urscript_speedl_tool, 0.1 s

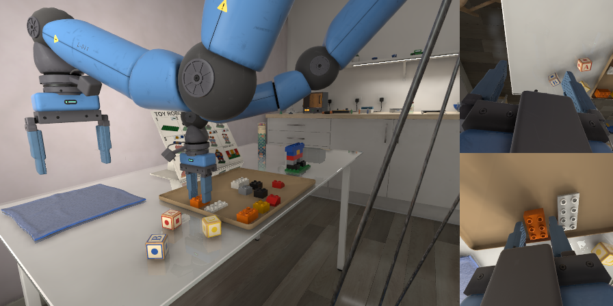R -91 246 666, 1 100 0, 80 -1 -61, 41. L -289 94 453, 0 100 0, 71 0 70, 94. Base. Camera 276, 0 19 98, 100 3 0

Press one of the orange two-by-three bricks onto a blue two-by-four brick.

speedl(in_tool([0.003, -0.003, 0.013, 0.00, 0.00, 0.00]), a=5) # right
rq_move(143) # right
speedl(in_tool([0.000, 0.000, 0.000, 0.00, 0.00, 0.00]), a=5) # left
rq_move(0) # left
set_base([0.000, 0.000, 0.00])
